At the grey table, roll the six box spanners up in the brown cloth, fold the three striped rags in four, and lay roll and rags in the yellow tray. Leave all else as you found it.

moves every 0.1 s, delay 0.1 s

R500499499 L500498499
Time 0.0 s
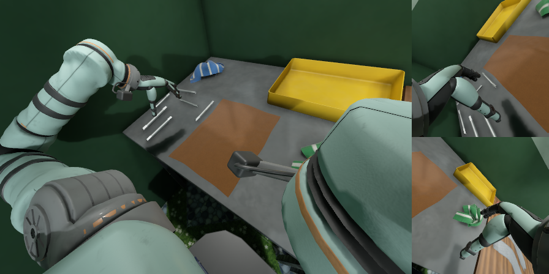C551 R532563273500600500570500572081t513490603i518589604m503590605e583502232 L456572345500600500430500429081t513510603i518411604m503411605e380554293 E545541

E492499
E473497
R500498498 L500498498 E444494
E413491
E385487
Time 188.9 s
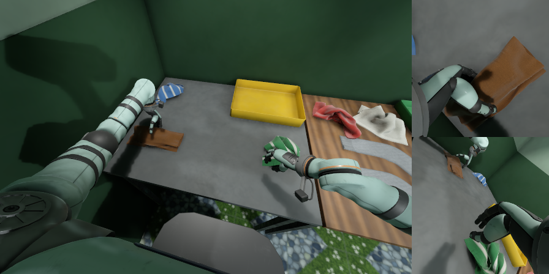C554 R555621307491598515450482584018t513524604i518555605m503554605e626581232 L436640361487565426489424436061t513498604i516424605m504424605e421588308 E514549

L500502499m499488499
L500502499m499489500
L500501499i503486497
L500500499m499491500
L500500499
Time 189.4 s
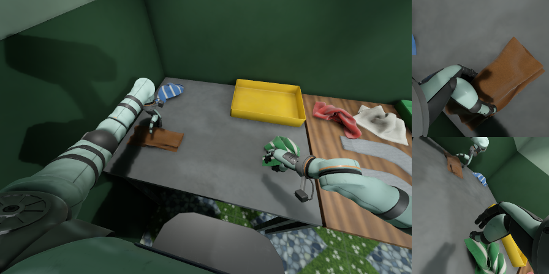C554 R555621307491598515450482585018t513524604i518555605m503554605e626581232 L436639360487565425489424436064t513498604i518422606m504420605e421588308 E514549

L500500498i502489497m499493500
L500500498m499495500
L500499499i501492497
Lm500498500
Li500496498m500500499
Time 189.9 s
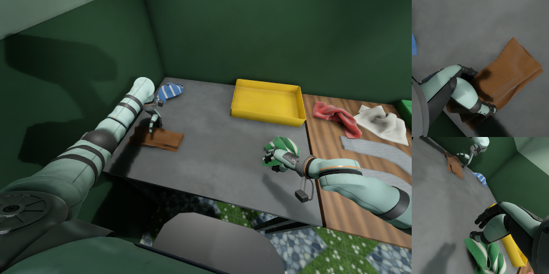C554 R557620305491598515450482585018t513524604i518555605m503554605e628580229 L439637359486565425488424436068t513498604i519417604m503417606e423587306 E514549

L499499498i500497499m500501499
Li499499500m500502499
Li499500501m500503500
Li499502501m501504500
Li499503501m501505500
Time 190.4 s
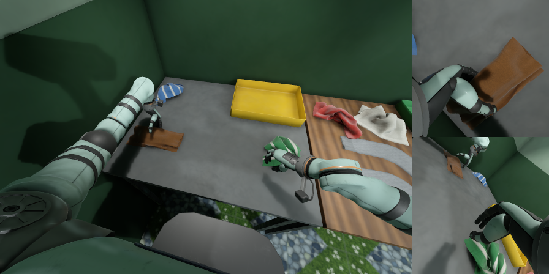C554 R557620304491598515450482585018t513524604i518555605m503554605e628580229 L438637358486565425488424437068t513498604i519417604m503418605e423587306 E514549

Li499504501m501505501
Li499504501m500505501
Li500504500
Lm500503500
L501498499501500500500
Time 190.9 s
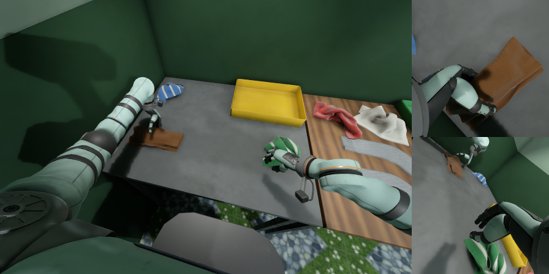C554 R557620304491598515450482585018t513524604i518555605m503554605e628580229 L438637358486564425488424437062t513498604i518422605m503424606e423587306 E514549

L501498499503500500500
L500497500505500499500
L500496500508500498500
L500495501510500498500
L500495501511500498500
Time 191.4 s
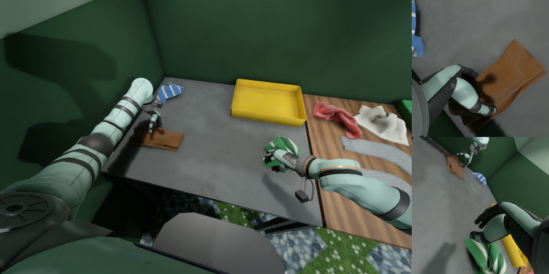C554 R557620304491598515450482585018t513524604i518555605m503554605e628580229 L439637359487572432487430429062t513498604i518423605m504425605e420589303 E514549

L501495501512500498500m500499499
L501494500512500497500m500499500
L500492500512500497500
L500490499512500498500m500499500
L500490498512499498500
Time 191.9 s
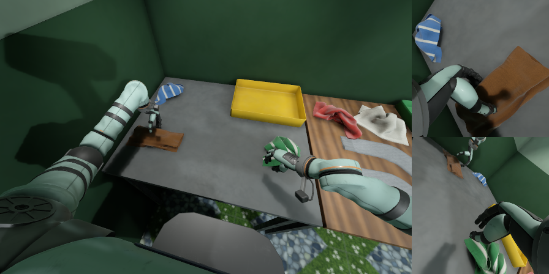C554 R557620304491598515450482585018t513524604i518555605m503554605e628580229 L439634361491586450484449415062t513498604i518423605m504424605e413593296 E514549

L499490498512499497500
L499489497512500497500
L499490495512500498500
L499491493512500498500
L498491491512500498500
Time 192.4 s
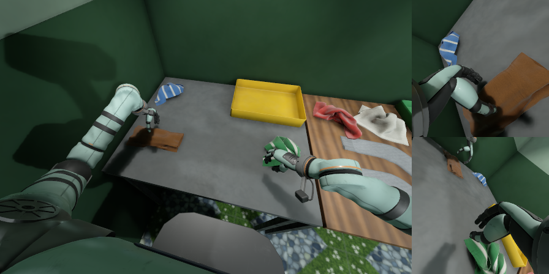C554 R557620304491598515450482585018t513524604i518555605m503554605e628580229 L439630360495596472483471406062t513498604i518423605m504423605e406596287 E514549

L497492491511500498500e493509479
L498493490510500498500
L499494492507500498500
L499496495505500499500
R500499499 L499498497
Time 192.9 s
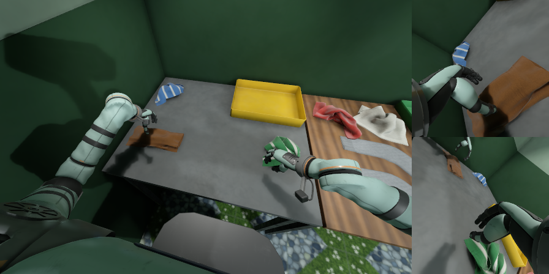C554 R557620305491598515450482585018t513524604i518555605m503554605e628580229 L438626356498599490482490402062t513498604i518423605m504423605e401600276 E514549

hold
hold
L500500499501500500500
L501502499502501500500t500506500i500494500m500494500
L501505499503501499500t500511499i500492500m500489500
L501508500504501499500t500511499i500491500m500488500
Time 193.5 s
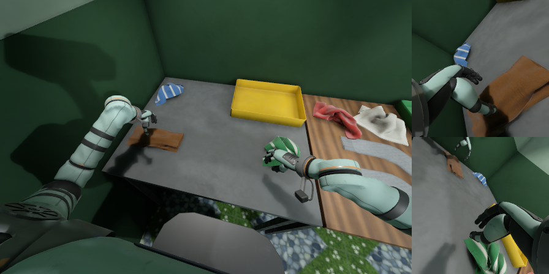C554 R557620304491598515450482585018t513524604i518555605m503554605e628580229 L438627356498600493481492402064t512499604i518422605m504422605e401601274 E514549

L501509500504502499500
L502510500504502499500i500496499
L502509500
L501508499502501500500
L500507499
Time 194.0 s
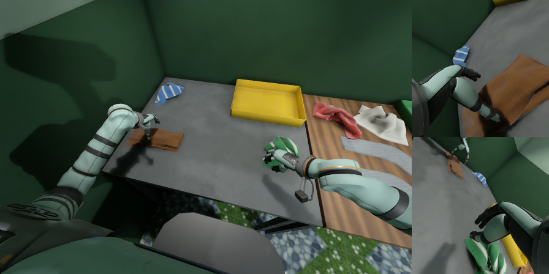C554 R557620305491598515450482585018t513524604i518555605m503554605e628580229 L439633357500600499479499402081t512510603i518412604m503410605e402604270 E514549

L500507499
L500506499
L500506499
L500507499
L500507499
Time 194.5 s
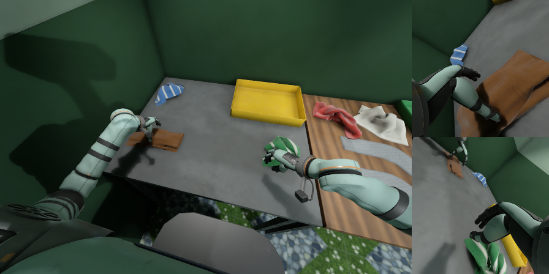C554 R557620305491598515450482585018t513524604i518555605m503554605e628580229 L439638357500600500478500402081t512510603i518411604m503410605e403606268 E514549

L500507499
L500507499
L499507499
L500507499
L500505499
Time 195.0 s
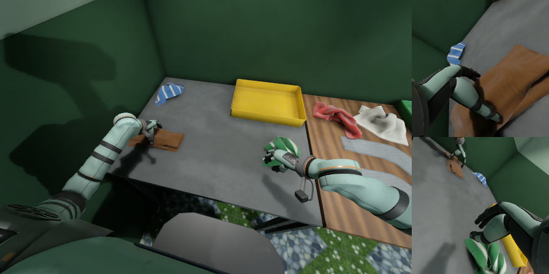C554 R557620305491598515450482585018t513524604i518555605m503554605e628580229 L439642357500600500478500402081t512510603i518411604m503410605e404607267 E514549

L500502499
hold
hold
Lt500498501i500501501m500501500
Lt500491501i500509501m500506500
Lm500512500
